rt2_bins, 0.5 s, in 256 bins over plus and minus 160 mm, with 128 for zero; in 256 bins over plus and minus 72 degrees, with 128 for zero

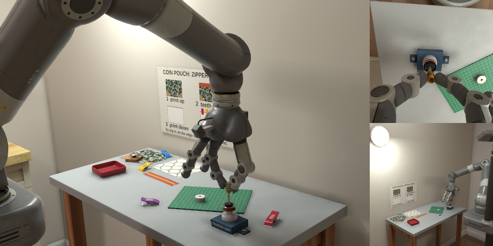R 537 -202 112, 0 3 -100, 0 100 3, 9, tips 0 -18 175, 30 107 170, 0 15 177, -30 105 171. Base. Camera -153 -856 476, 64 73 -23, 74 -67 -6

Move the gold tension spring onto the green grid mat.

0 140 145 137 128 128 128 255 128 128 128 128 122 132 128 128 128 128 126 129 128 128 128
